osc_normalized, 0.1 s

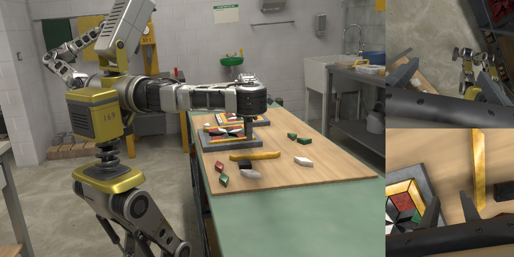R 356 -354 946, 0 1 -100, -74 -67 -1, 37. L 281 339 1179, 0 0 -100, 0 -100 0, 110. Base. Camera -665 -974 1368, 71 63 -31, 64 -76 -8

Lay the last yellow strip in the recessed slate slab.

[-0.038, -0.117, -0.011, 0.001, -0.001, -0.010, 0.32, 0.000, 0.000, 0.000, 0.000, 0.000, 0.000, -1.00, 0.000, 0.000, 0.000]
